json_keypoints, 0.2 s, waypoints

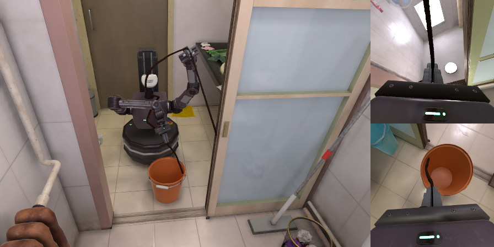R 416 117 434, 37 25 -89, 55 -84 -1, 4. L 569 231 1159, 88 -11 46, -14 87 47, 4. Camera 1818 22 1556, -82 13 -56, 13 99 4
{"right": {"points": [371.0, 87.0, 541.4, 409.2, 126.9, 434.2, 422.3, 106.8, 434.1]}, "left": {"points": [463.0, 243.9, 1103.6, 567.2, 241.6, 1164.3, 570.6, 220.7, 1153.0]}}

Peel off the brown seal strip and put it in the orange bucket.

{"right": {"points": [376.8, 71.7, 576.2, 418.7, 113.1, 471.2, 427.5, 94.8, 469.5]}, "left": {"points": [463.5, 232.0, 1098.0, 568.1, 226.8, 1157.5, 570.6, 209.4, 1148.1]}}
